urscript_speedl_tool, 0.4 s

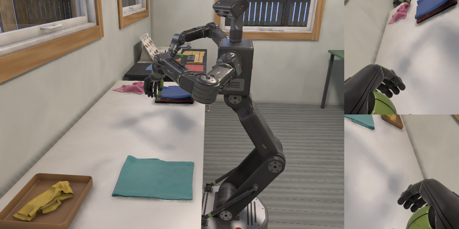R -31 479 1833, -5 100 4, -69 -1 -72, 45, tips 15 16 125, 21 77 125, 4 77 125, -12 77 122, -27 79 109. L -77 484 1417, -4 100 -2, 39 0 -92, 46, tips 15 -17 124, 21 -77 125, 4 -77 126, -13 -77 122, -28 -79 109. Base. Camera 1534, 0 38 93, 100 0 0

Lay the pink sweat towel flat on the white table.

speedl(in_tool([-0.001, -0.001, 0.000, 0.00, 0.00, 0.00]), a=5) # right
rq_move(134) # right
set_thumb([0.000, 0.000, 0.000]) # right
set_index([0.000, 0.000, 0.000]) # right
set_middle([0.000, 0.000, 0.000]) # right
set_ring([0.000, 0.000, 0.000]) # right
set_little([0.000, 0.000, 0.000]) # right
speedl(in_tool([0.001, -0.001, 0.000, 0.00, 0.00, 0.00]), a=5) # left
rq_move(134) # left
set_thumb([0.000, 0.000, 0.000]) # left
set_index([0.000, 0.000, 0.000]) # left
set_middle([0.000, 0.000, 0.000]) # left
set_ring([0.000, 0.000, 0.000]) # left
set_little([0.000, 0.000, 0.000]) # left
set_base([0.038, -0.303, -0.058])
